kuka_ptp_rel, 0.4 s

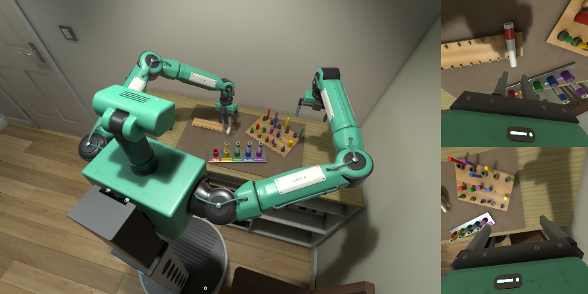R joints 113 53 -104 81 -77 97 -164, 649 -412 282, -1 0 -100, 18 -98 -1, 110. L joints 108 6 -129 75 -37 65 38, 603 -25 96, -30 -18 -94, -8 -97 21, 30. Torso joints 649. Base. Camera -183 -379 1044, 53 27 -80, 44 -90 -1

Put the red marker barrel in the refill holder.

L: PTP_REL {A1 -8.59, A2 -4.76, A3 3.19, A4 -16.95, A5 -2.62, A6 14.20, A7 8.66}
